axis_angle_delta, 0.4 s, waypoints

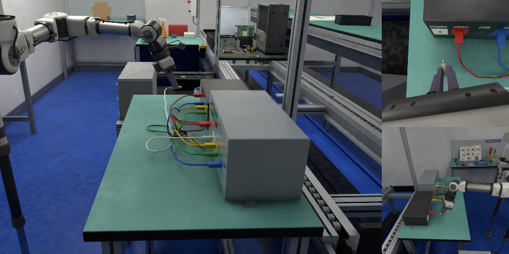R 753 298 83, 38 10 -92, 26 -97 1, 11. Base. Camera 733 -1011 428, 6 93 -37, 100 -6 2

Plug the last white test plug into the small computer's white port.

position: 3.4 2.3 -1.7; rotation: 0.03 -0.01 -1.00 14.2; gripper: 0.0
base: 0.0 0.0 0.0
